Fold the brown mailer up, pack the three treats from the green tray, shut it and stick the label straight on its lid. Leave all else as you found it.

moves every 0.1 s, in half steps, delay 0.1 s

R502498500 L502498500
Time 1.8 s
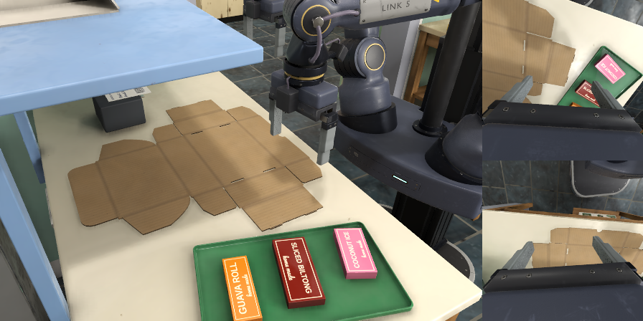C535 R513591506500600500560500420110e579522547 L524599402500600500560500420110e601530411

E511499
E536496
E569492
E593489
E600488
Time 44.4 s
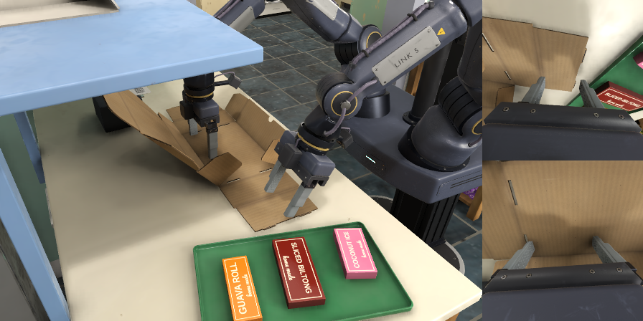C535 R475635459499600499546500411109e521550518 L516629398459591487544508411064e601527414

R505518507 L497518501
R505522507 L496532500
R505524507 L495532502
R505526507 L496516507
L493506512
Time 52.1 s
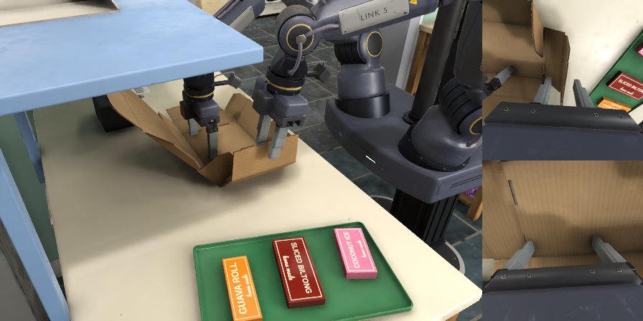C535 R475635460499600500546500411110e521550518 L511609414481598500544508411040e597527416

R511450506497528496460 L512500477502510501500
R509466505496556491460 L521498452500520500500
R504482502495572488460 L526500437500526500500
R504484502495574488460 L524498441500526500517
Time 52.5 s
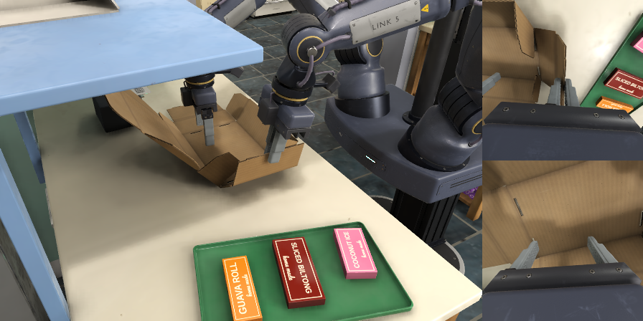C535 R476627461503600498523497403084e524547519 L513610407480598503536510407003e599528413

R505484503494574490460e502496510 L519498460499518502500
R505484503494574490460
R504484502495572488460
R504484502495572488460
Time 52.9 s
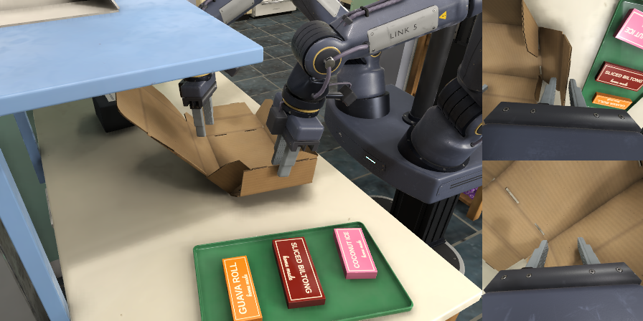C535 R477624461508599491470494405047e525545521 L516610400480598505526510404025e602529410

R504484502494572490460
R504484502494574490500
R502484501495574488500
R502484501495574488500
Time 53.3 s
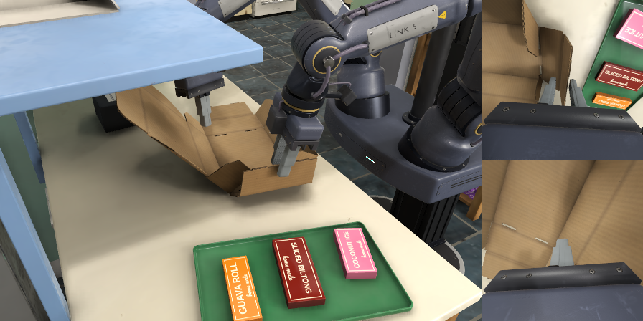C535 R477621461509598483426495433000e527542522 L516610400480598505526510404025e602529410

R501484503494572490500
R501484503494568490500
R502490501497544494500
R502496501499518497500
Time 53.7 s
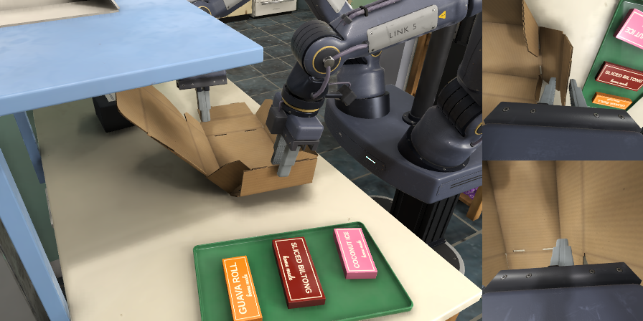C535 R477618461506597475403500476000e531538524 L516610400480598505526510404025e602529410

hold
hold
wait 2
R503498504
hold
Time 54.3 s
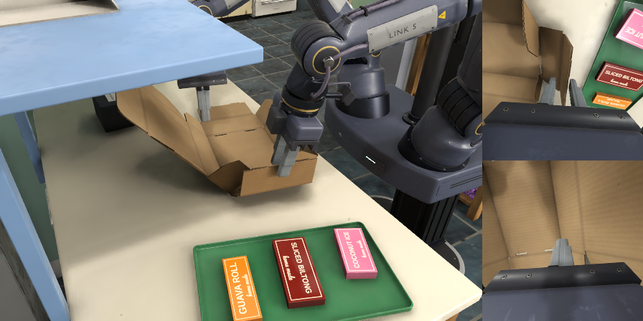C535 R477618461506597475402500478000e532538524 L516610400480598505526510404025e602529410

hold
hold
R497498548481508497500 L507466504498500495500
R495496597462516496500 L511434513498500490540
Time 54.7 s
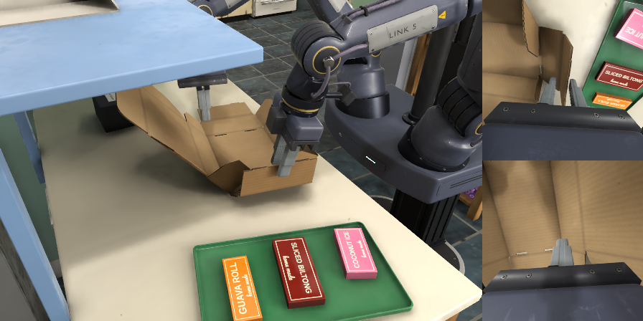C535 R477618462506596474402500478000e532538524 L516610400481598505526510404025e602529410

R491492633451520495500 L500428552498500487540
R491496621451518495500 L484456586497500485540
R468512596454512494500 L471480607495500484540
R444530563456504493500 L469498610497498485540
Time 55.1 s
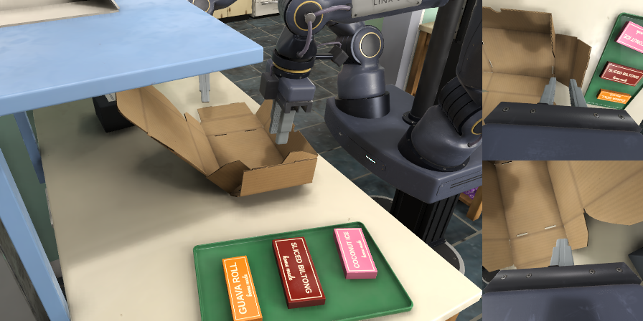C535 R475618486504582443400499492000e535534548 L515598412490599502527505404027e599528414

R421550522461496493500 L472528605498500487536
R417562486466490496500 L478554593498500487500
R456556443465490498500e417602504 L486584565
R503538418465492498500 L493604535
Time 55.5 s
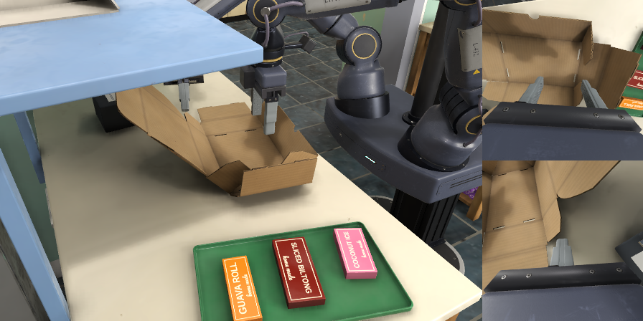C535 R459628488510564424401501488000e521549556 L509605432500600500528500404070e587530421

R521516434476496499500 L501618512500500500500
L502614505
L502592501
L502564501
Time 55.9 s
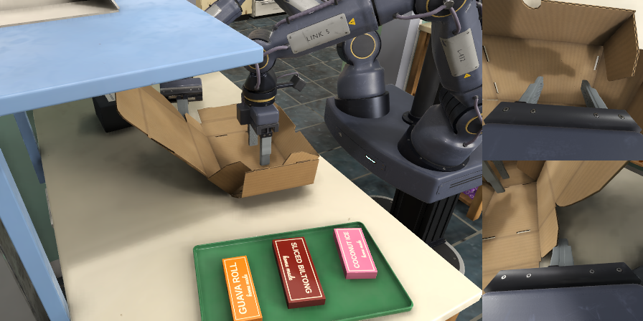C535 R461632479512553416401500486000e514559557 L508628436500600500528500404070e579535422

L503540499
L503528499
L503514499
hold
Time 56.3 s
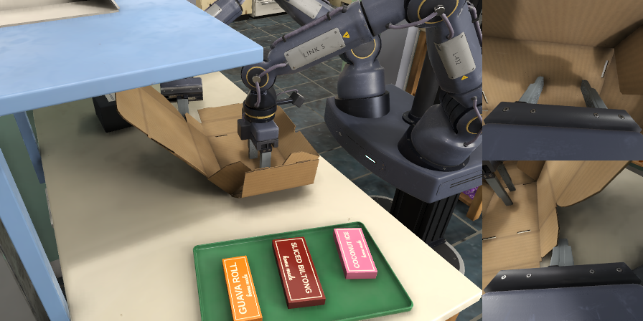C535 R462632479512553416401500486000e514559557 L508635436500600500528500404070e575537422

R501500498
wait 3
R502498496
hold
hold
R527492505
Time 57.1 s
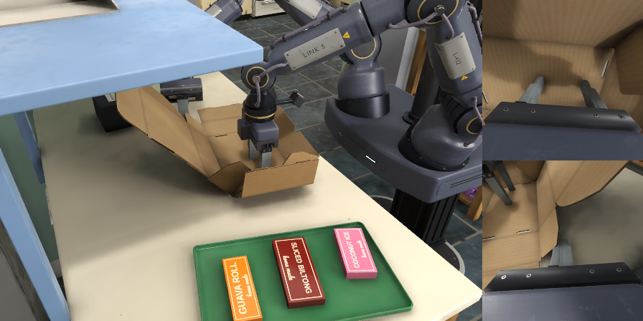C535 R462632478512553416401500486000e514559557 L508635436500600500528500404070e575537422

R549484514
R563476513
R558470506
R557468491
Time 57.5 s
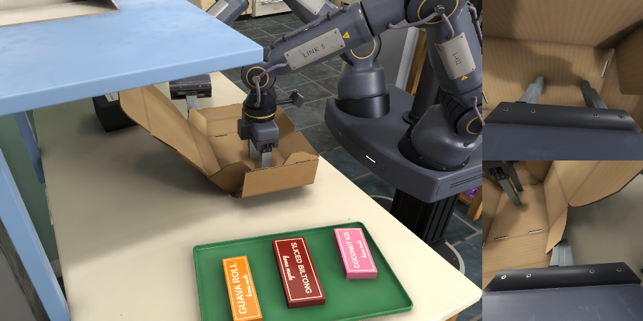C535 R469630480512553416401500486000e519553560 L508635436500600500528500404070e575537422

R553468480
R549474467500500500500
R545482458500502500500
R539494448500506500500
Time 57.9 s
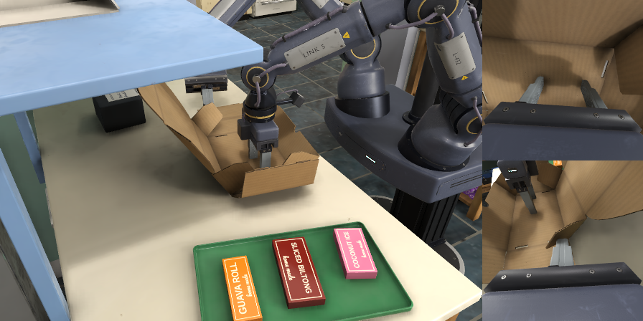C535 R479624477511553416401500486000e525546561 L508635436500600500528500404070e575537422

R528502442500512500500
R516512439500520500500
R504520441500528500500
R495530445500530500500
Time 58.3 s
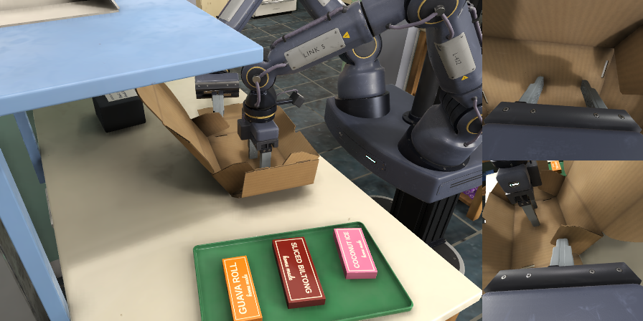C535 R485624466504553416400500495000e526544558 L508635436500600500528500404070e575537422

R488534453500528500500
R490524472500518500500
R498506495500504500500
R512482529500484500500
